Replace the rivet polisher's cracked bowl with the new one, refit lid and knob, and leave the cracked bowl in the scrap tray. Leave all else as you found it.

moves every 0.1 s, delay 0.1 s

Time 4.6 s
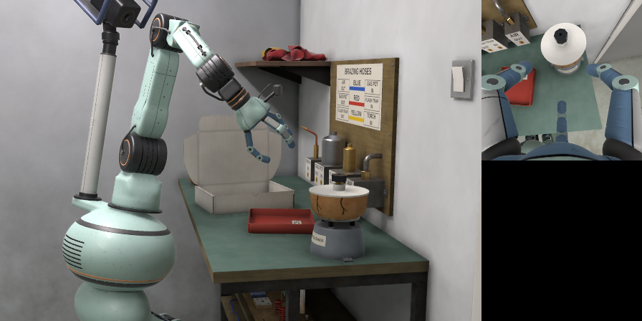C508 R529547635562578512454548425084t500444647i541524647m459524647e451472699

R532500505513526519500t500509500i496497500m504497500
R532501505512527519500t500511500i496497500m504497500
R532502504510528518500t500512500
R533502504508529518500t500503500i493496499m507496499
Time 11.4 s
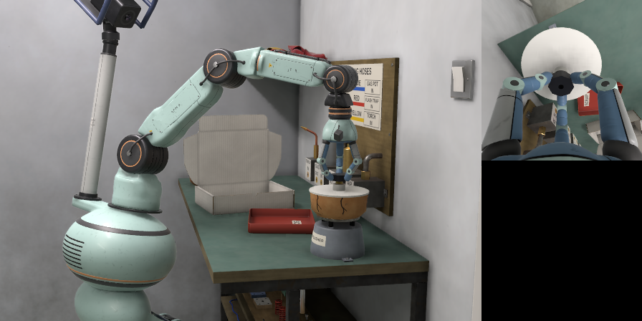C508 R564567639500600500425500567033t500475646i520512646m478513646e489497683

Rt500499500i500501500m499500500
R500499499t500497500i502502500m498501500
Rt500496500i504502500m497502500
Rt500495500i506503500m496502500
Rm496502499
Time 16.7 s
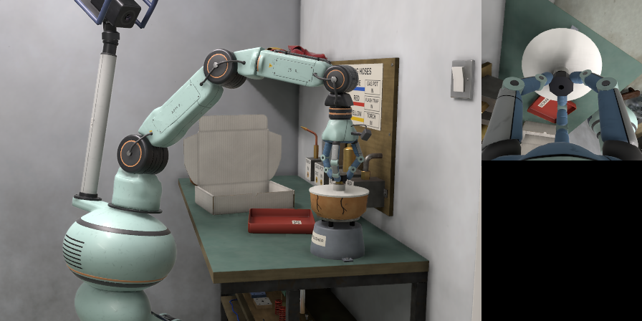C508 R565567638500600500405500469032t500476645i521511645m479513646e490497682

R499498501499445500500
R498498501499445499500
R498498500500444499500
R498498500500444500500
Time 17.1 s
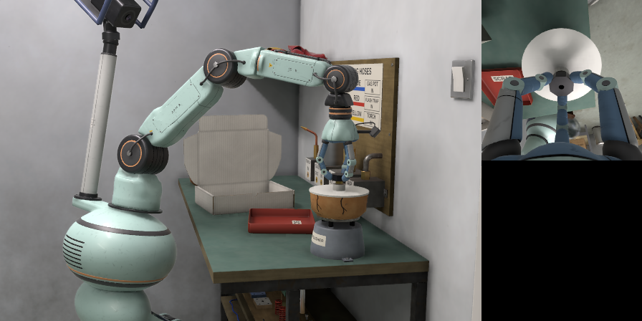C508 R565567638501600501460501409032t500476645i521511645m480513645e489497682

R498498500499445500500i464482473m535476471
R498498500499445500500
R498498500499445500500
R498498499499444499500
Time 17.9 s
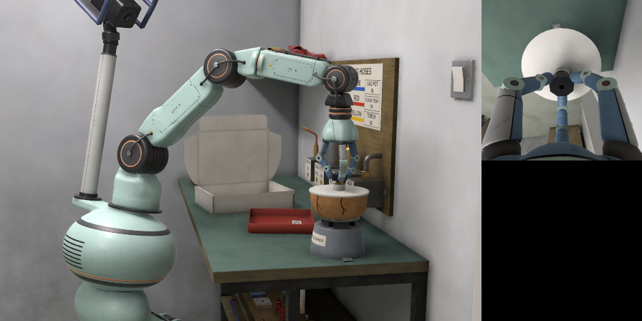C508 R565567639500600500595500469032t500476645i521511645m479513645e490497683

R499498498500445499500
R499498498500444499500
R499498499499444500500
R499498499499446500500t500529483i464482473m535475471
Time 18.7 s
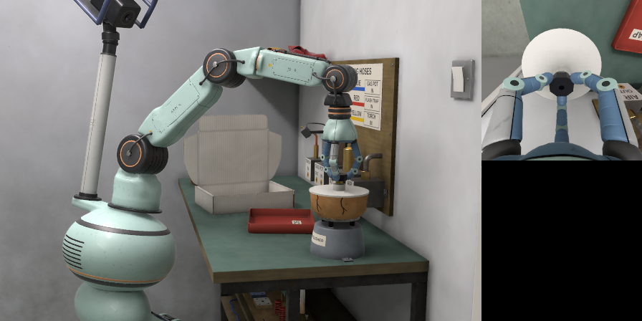C508 R564567638500600500522500598032t500477645i520512645m478513646e489497683

R500498500500445499500
R500498500499445499500
R500498500499450500500
R500498500499458500500
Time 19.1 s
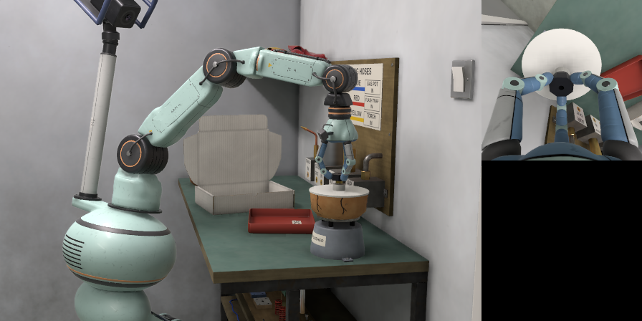C508 R564567638500600500444500583032t500476645i519512645m478512646e489497682

R500498501500472500500
R500498501500488500500
hold
Ri466481474m537477470
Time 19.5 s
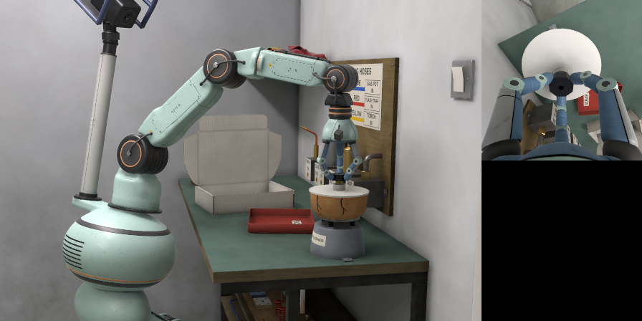C508 R564567638500600500425500567032t500476645i519512645m478512646e489497682

hold
Rt500516493i481490490m521486488
Rt500499500i499500500m500499500
Rt500498500i501501500m498501500
Rt500497500i503502500m497502500
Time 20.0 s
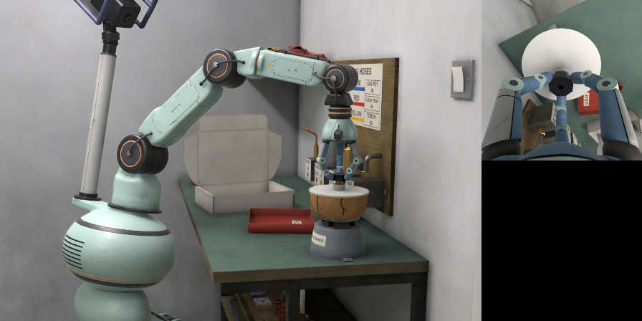C508 R564567638500600500425500567036t500473646i521512646m476513646e489497682

Rt500498500m497501500
Rm498501500
hold
hold
R500501500500507500500i502501500m499501500
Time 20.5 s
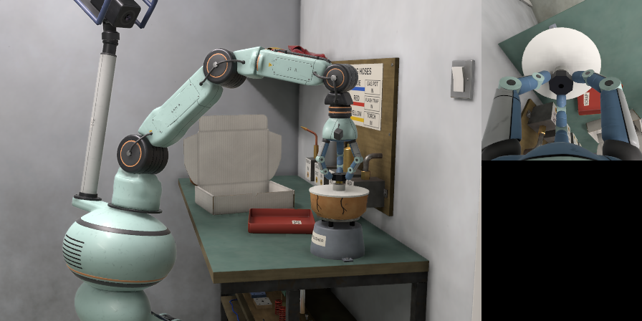C508 R564566638500600500426500567041t500471646i523514645m474514646e489497682

R500501500500521500500t500498500i503502500
R500500500500535500500t500497501i504502501m499501500
R500500500501547500500t500497501m499501500
R500500500501552500500
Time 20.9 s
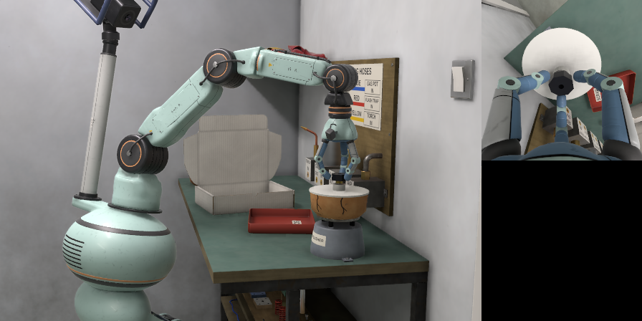C508 R564567638500600500465500594046t500469646i527516646m473515646e489497682

R500500499501555500500
R500500500501555500500t500499500
R500500500501555501500
R500500500501554501500
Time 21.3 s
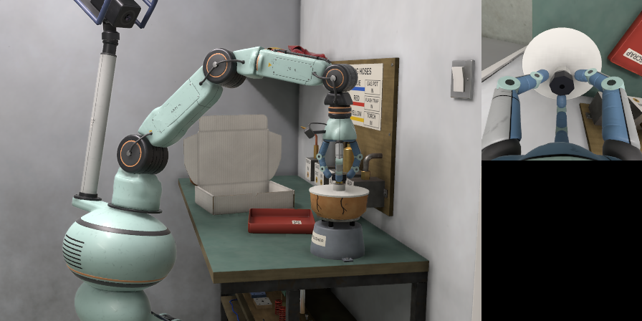C508 R564567638500600501546499589048t500468646i527516646m472516646e489497682

R500500500500555500500
R500500500500555500500
R500500500501555500500
R500500500501555500500
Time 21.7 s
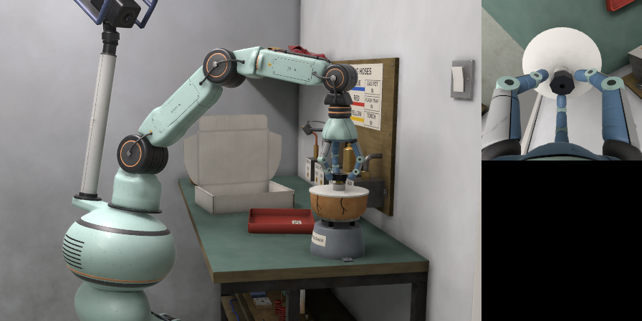C508 R564567638500600500594500535048t500468646i527516646m472516646e489497682

R500500500501555500500
R500500500501554500500
R500500500501555501500
R499500500501555501500
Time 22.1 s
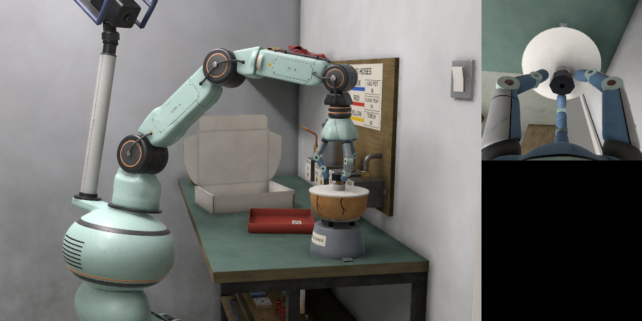C508 R564567638500600500589500454048t500468646i527516646m472516646e489497682

R500500500500555500500
R500500500500555500500
R500500500501554500500
R500500500501555500500
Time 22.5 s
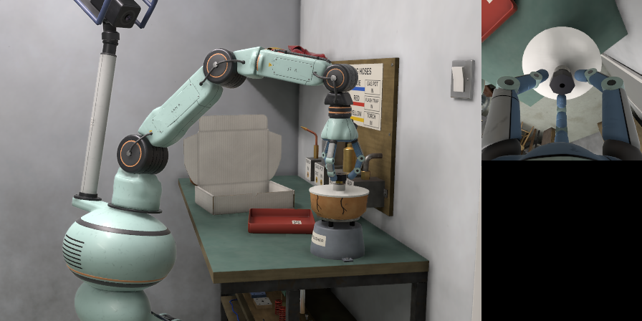C508 R564567638500600500526500403048t500468646i527516646m472516646e489497682

R500500500500556500500
R500500500500555500500
R500500500501555500500
R500500500501554500500
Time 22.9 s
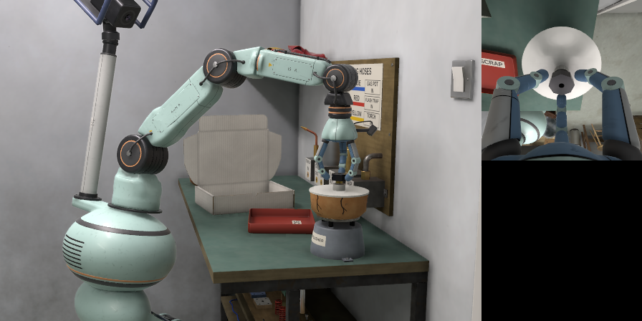C508 R564567638500600500437501422048t500468646i527516646m472516646e489497682

R500500500500555500500
R500500500500556500500
R500500500501555500500
R500500500501549500500
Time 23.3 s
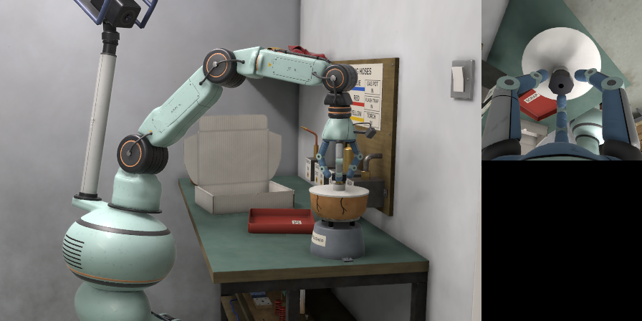C508 R564567638501600500401501485048t500468646i527516646m472516646e489497682

R500500500501541501500
R500500500500527501500
R500500500500512500500
hold
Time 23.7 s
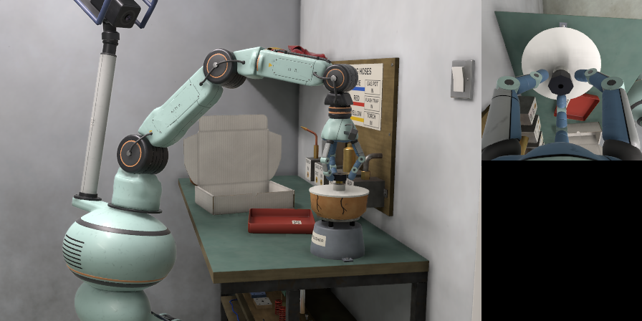C508 R564567638500600500407500537048t500468646i527516646m472516646e489497682

R500500500500500500500
hold
Rt500512500i491494500m510495500
hold
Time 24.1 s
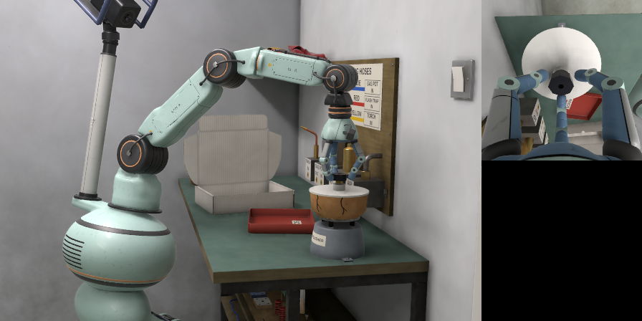C508 R564567638500600500407500537039t500473647i524513646m476514647e489497682

Rt500505500i496498500m504498500
Rt500508495i490495495m511493494
Rt500521488i475486484m527484483
Rt500525487i472484481m530482480
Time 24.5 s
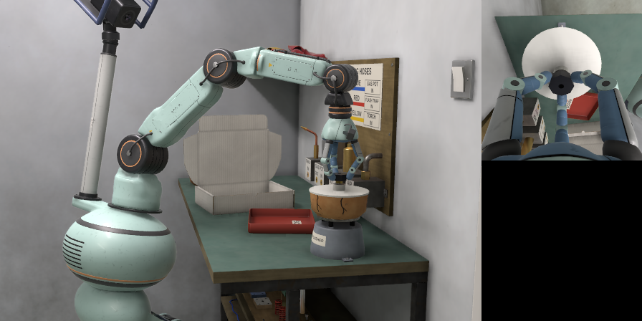C508 R564567638500600500407500537034t500475646i521512645m478513646e489497682

R500499500500493500500t500523489i474485484m528483483
R499499499500479500500t500522489
R500499500499465500500i475485484
R500499500499453499500m528484483
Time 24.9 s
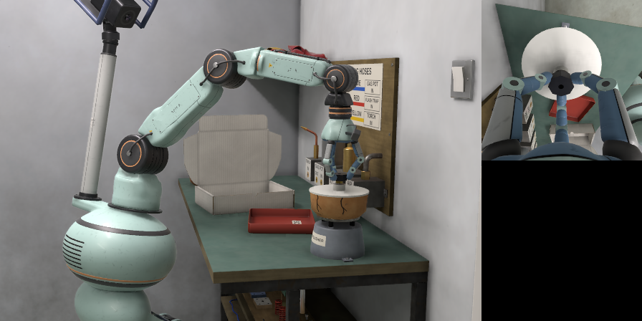C508 R564567638500600500400500508033t500475646i520512645m478512646e490497682

R500499500500447499500
R499499500499445500500t500525487i472482481m531482479
R499499500499445500500t500528484i469480477m534480475
R499498500499445500500t500531482i466479473m537479471
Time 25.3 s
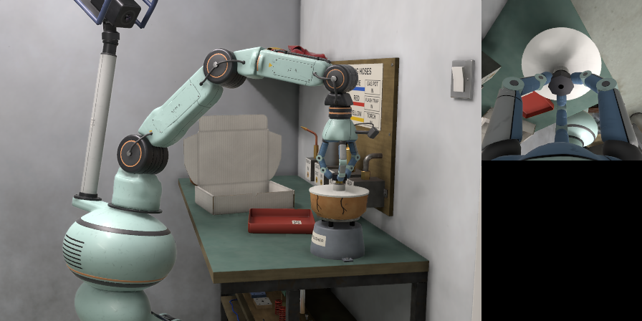C508 R564567638500600500433500426033t500475645i520512645m478512645e489497682

R499498500500444500500
R499498500500444500500m536478472
R499498500499445499500
R499498500499446499500
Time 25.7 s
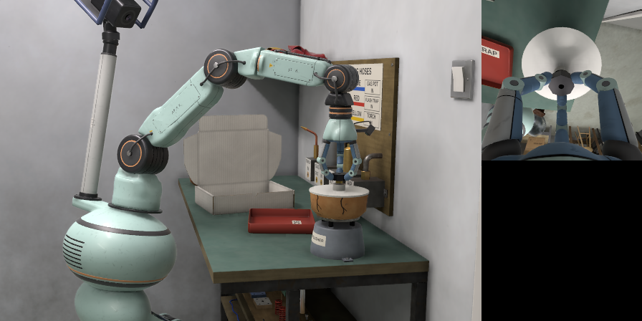C508 R565567638501600500510500401032t500476645i520512645m479512645e489497682

R499498500499445500500
R499498500500445500500
R499498500500445500500
R499498500499446500500
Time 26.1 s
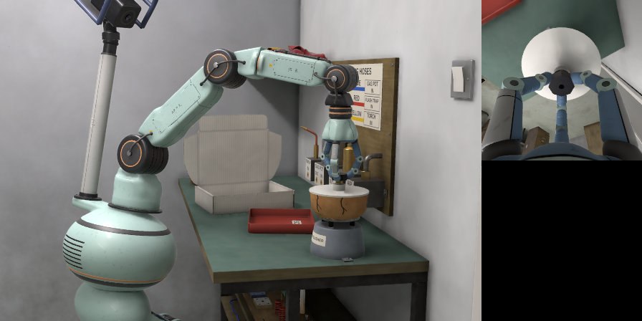C508 R565567638500600501574500433032t500476645i520512645m478512645e490498682

R498498500499445499500
R498498500500445499500
R499498499499446500500i466477473
R499498499499446500500
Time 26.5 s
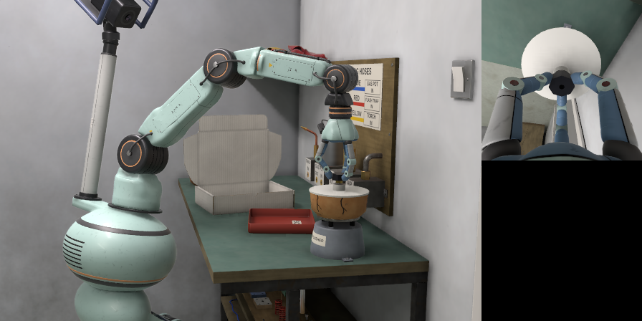C508 R565567638500600500599500510032t500476645i520512645m478513645e490497682

R499498500499445500500
R499498499500445500500
R499498499500445499500
R499498499499445499500
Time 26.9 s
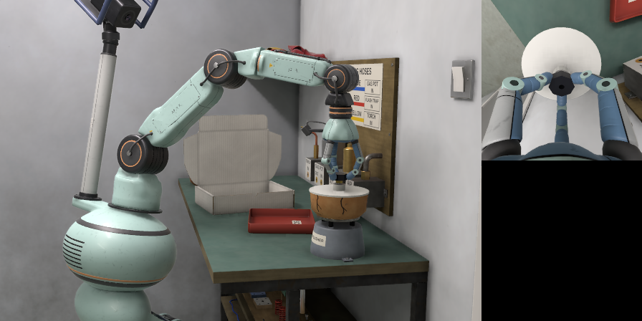C508 R565567639500600501559499581032t500476645i520512645m478513645e490497682

R499498499499446499500
R499498499499445500500
R499498499499444500500
R499498499499445499500
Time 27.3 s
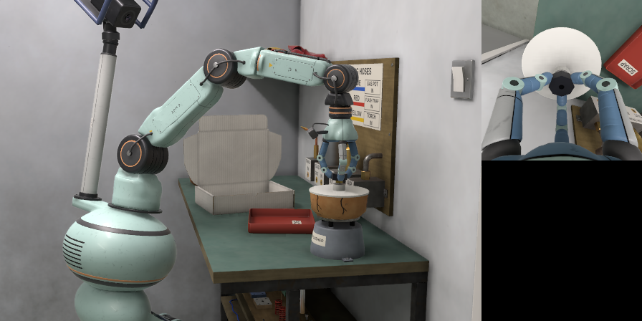C508 R565567639500600500479500598032t500476645i520512645m478513645e490497682

R499498499500451499500
R499498499500459500500
R499498499499472500500
R499498499499487499500
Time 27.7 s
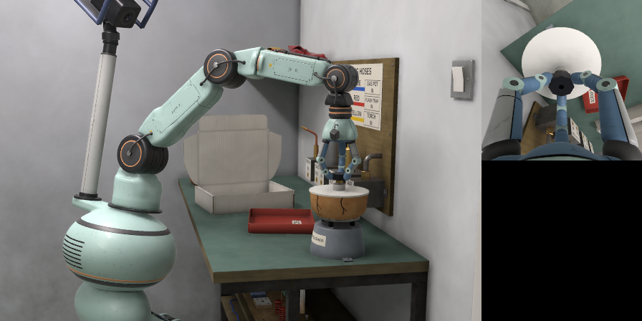C508 R564567639500600500427500569032t500476645i520512645m478512645e489497682

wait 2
Rt500523489i473481482m529482481
Rt500508497i490493496m511493496
Rt500499500i501500500m499500500
Rt500497500i503501500m498502500
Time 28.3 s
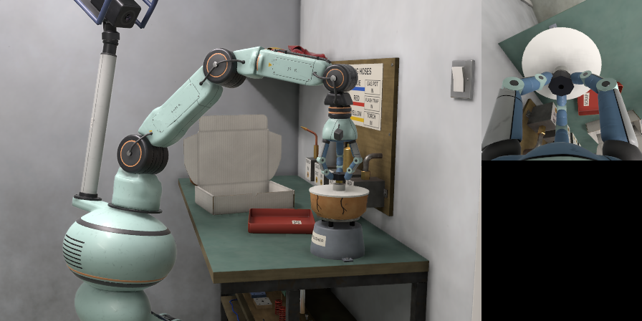C508 R564566638501600500425500566035t500474646i520513646m476513646e489497683

Rt500497500i503502500m498502500
R500500500
hold
hold
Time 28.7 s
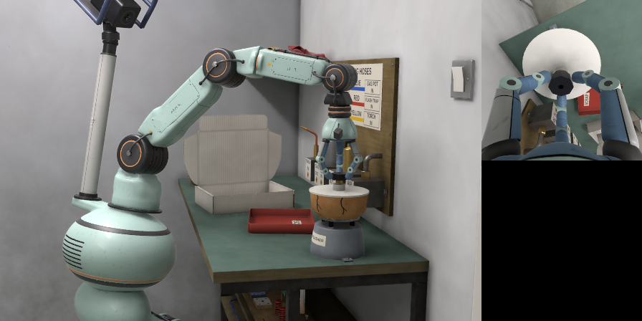C508 R564566638501600500425501567041t500471646i523514646m474515646e489497683

R500500500t500499500i503501500m499501500
Rt500498500i504501500m498501500
R500500500500502500500t500497501i504501501
R500500500501514501500
R500500500501528501500
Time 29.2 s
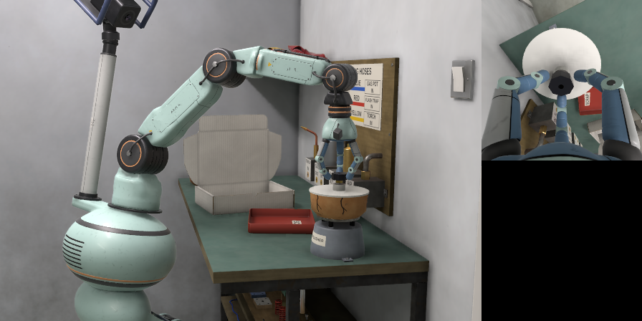C508 R564566638500600500432500573047t500468647i527516646m473516646e489497682

R500500500500541500500i501501500
R500500500500550500500
R500500500500554500500
R500500500501555500500
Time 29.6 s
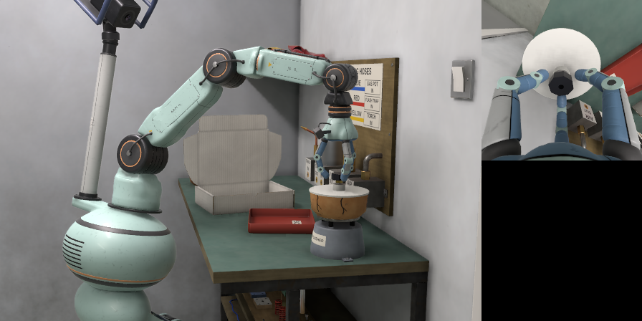C508 R564566638500600500496500600048t500468647i528516646m473516646e489497682

R500500500501555500500
R500500500501556500500
R500500500501555500500
R500500500501555501500
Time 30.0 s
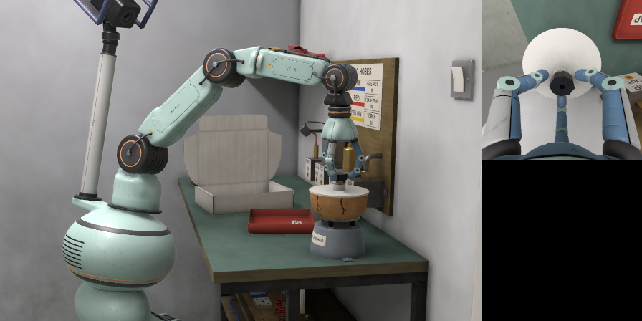C508 R564566638501600500578499562048t500468647i528516646m473516646e489497683

R500500500501556501500
R500500500500555500500
R500500500500554500500
R500500500501554500500
